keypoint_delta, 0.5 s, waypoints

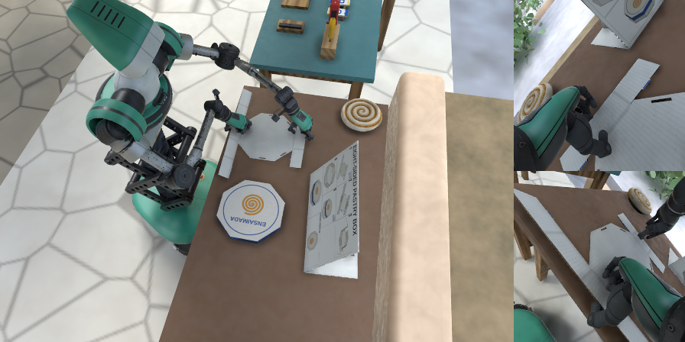R -155 1402 1089, -11 99 -1, 98 11 15, 31, tips 16 16 107, 16 80 108, 6 44 74, -10 40 66, -22 39 60. L 126 1389 1034, -5 100 3, -85 -6 52, 30, tips 16 -15 107, 16 -78 107, 6 -44 75, -10 -40 66, -21 -39 59. Base. Camera 1405, -4 85 53, 100 5 0

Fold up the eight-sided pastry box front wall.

R502508499491497498500501499t500500499i498507504m500499500r500500499l500500500 L516521495484495510492502507t500499500i500500500m500500500l500500500
